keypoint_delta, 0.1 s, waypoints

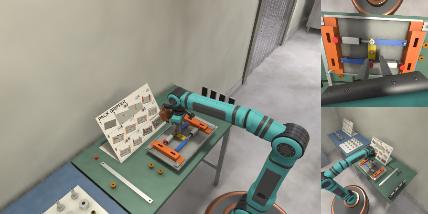R 91 986 1010, 8 100 -3, -40 1 -92, 28. Base. Camera 1130, -1 63 77, 100 2 0

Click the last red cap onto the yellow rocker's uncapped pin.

R392511440506498503526498497 B499500500
